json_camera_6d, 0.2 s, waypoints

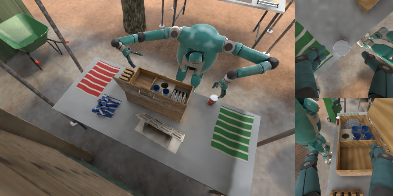R -88 -334 1357, 79 56 26, -42 79 -44, 126, tips 0 -75 146, 12 74 147, -12 74 147. L 615 -53 1361, -11 53 84, -32 -82 47, 91, tips 0 55 146, 12 -54 147, -12 -54 146. Base. Camera 1382, -3 -49 -87
{"right": {"position": [-0.088, -0.334, 1.357], "rotation": [0.451, -0.239, -0.860, -0.422, 0.792, -0.441], "gripper": 0.126, "thumb": [0.000, -0.075, 0.146], "index": [0.012, 0.074, 0.147], "middle": [-0.012, 0.074, 0.147]}, "left": {"position": [0.615, -0.053, 1.361], "rotation": [-0.940, 0.217, -0.263, -0.322, -0.820, 0.474], "gripper": 0.091, "thumb": [0.000, 0.055, 0.146], "index": [0.012, -0.054, 0.147], "middle": [-0.012, -0.054, 0.146]}, "base": [0.000, 0.000, 0.000]}

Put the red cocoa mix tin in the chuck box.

{"right": {"position": [-0.088, -0.334, 1.357], "rotation": [0.451, -0.239, -0.860, -0.421, 0.792, -0.441], "gripper": 0.126, "thumb": [0.000, -0.075, 0.146], "index": [0.012, 0.075, 0.147], "middle": [-0.012, 0.074, 0.147]}, "left": {"position": [0.620, -0.046, 1.376], "rotation": [-0.937, 0.227, -0.264, -0.331, -0.818, 0.470], "gripper": 0.092, "thumb": [0.000, 0.055, 0.146], "index": [0.012, -0.054, 0.147], "middle": [-0.012, -0.054, 0.146]}, "base": [0.000, 0.000, 0.000]}
